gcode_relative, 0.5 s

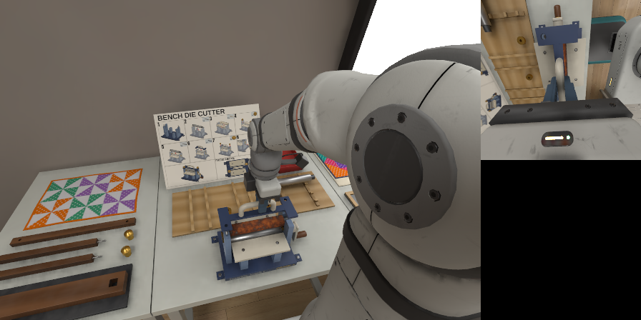R 391 -7 1014, 1 0 -100, -100 -1 -1, 13. Base. Camera 7 132 1500, 76 -16 -63, -21 -98 0

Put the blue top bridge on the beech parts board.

G91 G1 X80.9 Y1.1 Z-5.3 A0.0 B0.0 C0.0 S0.2
